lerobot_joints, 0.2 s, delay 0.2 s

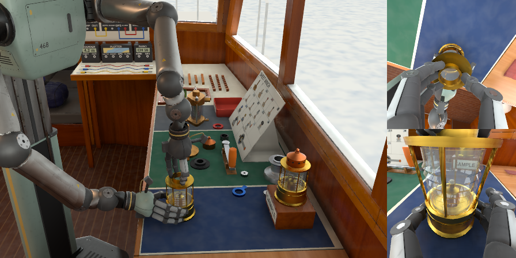R joints 40 23 -115 64 46 -6 151, 574 -6 32, 75 61 -26, 65 -76 10, 88, tips 0 -54 145, 23 74 147, 0 52 146, -23 49 146. L joints 92 -4 -127 65 -57 17 -60, 583 -2 149, 0 1 -100, 74 -67 -1, 41, tips 0 27 144, 23 -21 145, 0 -32 146, -23 -21 145. Torso joints 911. Base. Camera 1067 -860 810, -40 80 -45, 89 45 0
{"right_j1.pos": 40.1, "right_j2.pos": 22.6, "right_j3.pos": -114.5, "right_j4.pos": 64.3, "right_j5.pos": 46.0, "right_j6.pos": -6.0, "right_j7.pos": 150.8, "right_grip.pos": 70, "right_thumb_x.pos": 0.0, "right_thumb_y.pos": -53.8, "right_thumb_z.pos": 145.4, "right_index_x.pos": 23.0, "right_index_y.pos": 74.1, "right_index_z.pos": 146.7, "right_middle_x.pos": 0.0, "right_middle_y.pos": 51.7, "right_middle_z.pos": 146.4, "right_ring_x.pos": -23.0, "right_ring_y.pos": 49.4, "right_ring_z.pos": 145.9, "left_j1.pos": 92.1, "left_j2.pos": -3.5, "left_j3.pos": -127.3, "left_j4.pos": 64.8, "left_j5.pos": -56.6, "left_j6.pos": 16.6, "left_j7.pos": -59.7, "left_grip.pos": 32, "left_thumb_x.pos": 0.0, "left_thumb_y.pos": 27.0, "left_thumb_z.pos": 144.0, "left_index_x.pos": 23.0, "left_index_y.pos": -21.4, "left_index_z.pos": 144.9, "left_middle_x.pos": 0.0, "left_middle_y.pos": -31.5, "left_middle_z.pos": 146.2, "left_ring_x.pos": -23.0, "left_ring_y.pos": -21.2, "left_ring_z.pos": 145.3, "t1.pos": 911.0, "forward.pos": 0.0, "left.pos": 0.0, "turn_left.pos": 0.0}

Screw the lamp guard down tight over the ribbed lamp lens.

{"right_j1.pos": 40.0, "right_j2.pos": 22.4, "right_j3.pos": -114.5, "right_j4.pos": 63.7, "right_j5.pos": 45.8, "right_j6.pos": -5.6, "right_j7.pos": 151.3, "right_grip.pos": 58, "right_thumb_x.pos": 0.0, "right_thumb_y.pos": -33.1, "right_thumb_z.pos": 144.5, "right_index_x.pos": 23.0, "right_index_y.pos": 73.4, "right_index_z.pos": 146.9, "right_middle_x.pos": 0.0, "right_middle_y.pos": 38.9, "right_middle_z.pos": 146.7, "right_ring_x.pos": -23.0, "right_ring_y.pos": 32.2, "right_ring_z.pos": 145.1, "left_j1.pos": 92.3, "left_j2.pos": -2.8, "left_j3.pos": -127.7, "left_j4.pos": 66.1, "left_j5.pos": -55.6, "left_j6.pos": 16.0, "left_j7.pos": -111.0, "left_grip.pos": 21, "left_thumb_x.pos": 0.0, "left_thumb_y.pos": 2.0, "left_thumb_z.pos": 134.6, "left_index_x.pos": 23.0, "left_index_y.pos": -13.2, "left_index_z.pos": 142.5, "left_middle_x.pos": 0.0, "left_middle_y.pos": -11.4, "left_middle_z.pos": 141.5, "left_ring_x.pos": -23.0, "left_ring_y.pos": -11.9, "left_ring_z.pos": 142.7, "t1.pos": 912.4, "forward.pos": -0.1, "left.pos": 0.1, "turn_left.pos": 0.0}
